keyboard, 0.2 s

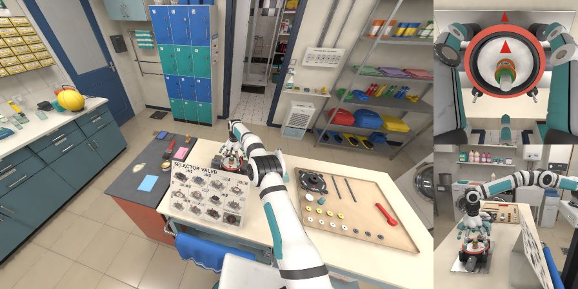R 104 742 713, -1 100 -1, -37 1 93, 158, tips 0 -90 146, 86 -28 146, 53 73 146, -53 73 146, -86 -28 146. Base. Head 15 41. Camera 860, 0 66 75, 100 0 0

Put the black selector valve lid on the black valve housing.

> r10 x3 thumb 0 6 0 index -5 1 0 middle -3 -5 0 ring 3 -4 0 little 5 2 0
